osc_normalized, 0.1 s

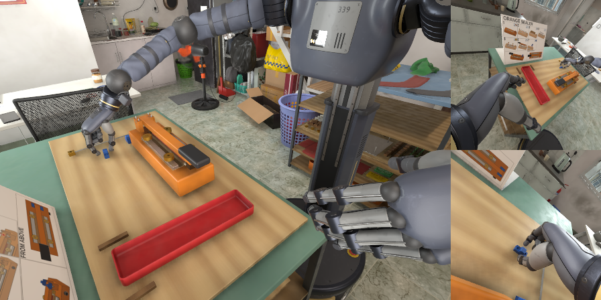R 670 -391 35, 0 2 -100, 100 -2 0, 13, tips 15 27 125, 15 67 125, 7 43 69, -10 41 61, -22 40 56. L 517 297 256, -36 -74 -57, -93 31 18, 96, tips 15 12 123, 21 -106 124, 4 -106 125, -13 -107 122, -28 -104 102. Base. Camera 766 371 441, -51 -67 -54, -78 63 -3

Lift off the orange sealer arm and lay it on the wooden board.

[0.000, 0.000, 0.000, 0.000, 0.000, 0.000, 0.74, 0.000, 0.000, 0.000, 0.000, -0.009, 0.001, 0.000, 0.000, 0.000, 0.000, -0.001, 0.008, 0.000, 0.000, 0.000, 0.000, 0.000, 0.000, 0.000, 0.000, 0.000, -1.00, 0.000, 0.000, 0.000, 0.000, 0.000, 0.000, 0.000, 0.000, 0.000, 0.000, 0.000, 0.000, 0.000, 0.000, 0.000, 0.000, 0.000, 0.000]
